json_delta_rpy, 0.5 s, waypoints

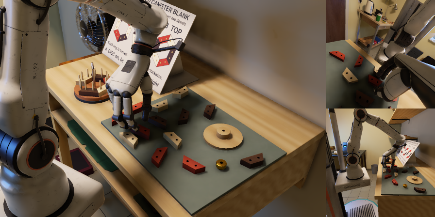R 382 -85 51, -2 -17 -99, -99 11 0, 34, tips 21 39 176, 33 94 178, 9 94 177, -14 57 94, -30 55 84. Base. Camera -276 -559 661, 70 42 -57, 52 -85 2

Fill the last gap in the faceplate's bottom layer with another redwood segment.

{"arm": {"position": {"x": -2.0, "y": 0.7, "z": -18.1}, "rotation": {"roll": 0.2, "pitch": -0.1, "yaw": 0.0}, "grip": 0.19, "thumb": {"thumb_x": 0.0, "thumb_y": 4.0, "thumb_z": 0.0}, "index": {"index_x": 0.0, "index_y": -4.2, "index_z": 0.0}, "middle": {"middle_x": 0.0, "middle_y": -3.3, "middle_z": 0.5}, "ring": {"ring_x": -0.1, "ring_y": 0.0, "ring_z": -0.7}, "little": {"little_x": 0.2, "little_y": 0.5, "little_z": -0.4}}}
